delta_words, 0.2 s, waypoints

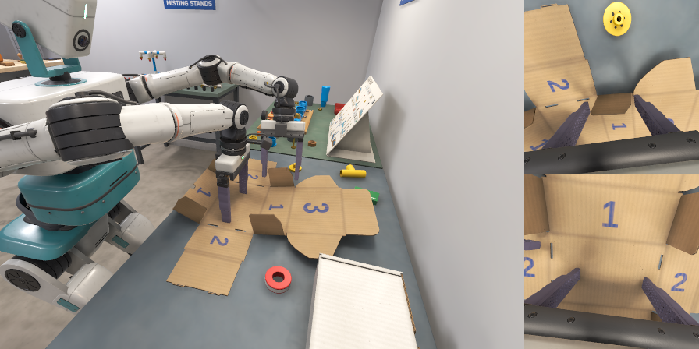R -64 440 568, 0 100 0, -26 0 -97, 128. L 70 401 669, -1 95 -30, 97 -7 -23, 92. Base. Camera 1255, 2 52 86, 100 -3 0

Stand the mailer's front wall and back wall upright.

R down 11 near 1 tipaway 0 open 1 L left 2 down 6 tipaway 0 B500500500
